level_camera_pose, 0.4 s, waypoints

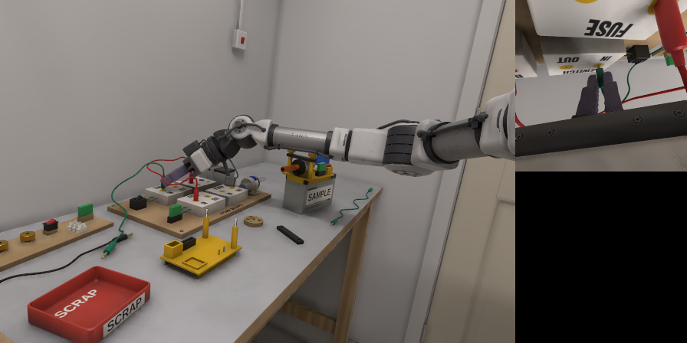R -198 232 804, -80 61 0, 0 0 -100, 10. Base. Camera 1079, 2 23 97, 100 -10 0
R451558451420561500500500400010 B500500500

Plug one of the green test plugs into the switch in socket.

R451563451421561500500500400000
